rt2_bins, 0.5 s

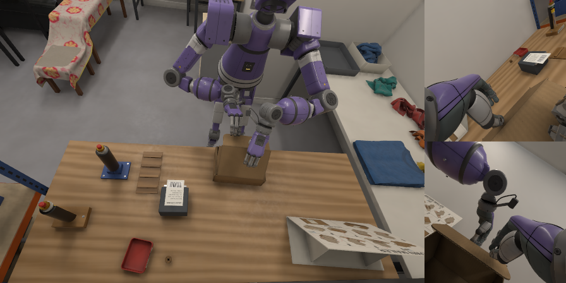R 418 -57 224, 81 11 -57, 57 7 82, 0, tips 15 41 123, 21 51 125, 4 50 125, -13 51 122. L 526 -8 194, 9 -2 -100, -95 28 -9, 30, tips 15 -25 125, 21 -70 125, 4 -70 125, -13 -70 122. Base. Camera 924 -243 937, -53 9 -84, -3 99 12

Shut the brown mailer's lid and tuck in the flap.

0 135 159 97 127 128 128 255 128 128 128 128 128 128 128 128 128 128 128 128 128 128 128 128 128 128 173 128 128 128 128 128 128 128 128 128 128 128 128 128 128 128
